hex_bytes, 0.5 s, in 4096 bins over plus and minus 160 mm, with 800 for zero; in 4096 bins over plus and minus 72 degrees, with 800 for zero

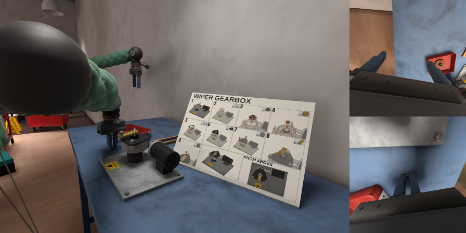R -266 308 710, 0 100 0, -69 0 -73, 12. L -260 60 1186, 0 100 0, 44 0 -90, 110. Camera 1183, 1 22 98, 100 -3 0

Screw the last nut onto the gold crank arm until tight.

80480D6798068037EBEEE800800800800800800000
